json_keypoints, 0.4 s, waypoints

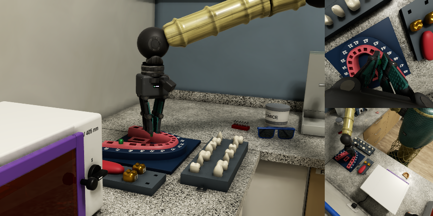R 807 -110 100, 0 0 -100, 37 93 0, 8. Base. Camera 117 578 380, 67 -71 -23, -72 -69 2
{"arm": {"points": [807.3, -110.7, 220.2, 801.5, -123.3, 100.2, 812.1, -97.0, 100.3]}, "base": [0.0, 0.0, 0.000]}

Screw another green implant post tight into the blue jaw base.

{"arm": {"points": [881.8, -190.3, 219.1, 883.0, -203.6, 99.1, 881.6, -176.8, 99.1]}}
